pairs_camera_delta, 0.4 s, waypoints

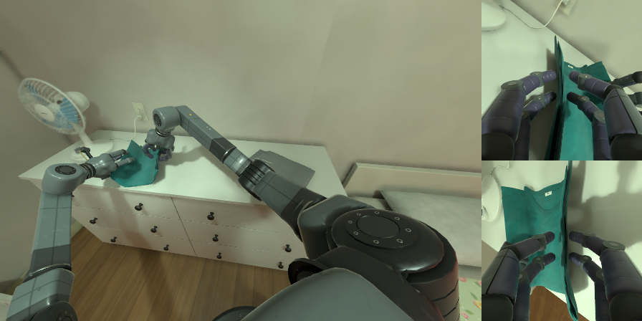R -419 -34 810, -49 49 71, 87 28 41, 24, tips 22 -21 176, 22 22 176, -22 22 176, -22 -22 175. L -562 -7 781, 8 -25 97, 87 -45 -19, 21, tips 22 21 175, 22 -20 176, -22 -19 176, -22 19 176. Camera 557, 0 -78 -63

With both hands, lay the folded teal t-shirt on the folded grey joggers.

R: position x=+3 y=+1 z=+1 rotation rx=-0.1 ry=+0.0 rz=-0.1 grip=-11 thumb thumb_x=+0 thumb_y=+6 thumb_z=+0 index index_x=+0 index_y=-6 index_z=+0 middle middle_x=+0 middle_y=-8 middle_z=+0 ring ring_x=+0 ring_y=+6 ring_z=+0 | L: position x=-2 y=+1 z=+1 rotation rx=+0.0 ry=+0.1 rz=-0.1 grip=-20 thumb thumb_x=+0 thumb_y=-5 thumb_z=+1 index index_x=+0 index_y=+4 index_z=+0 middle middle_x=+0 middle_y=+4 middle_z=+0 ring ring_x=+0 ring_y=-3 ring_z=+0
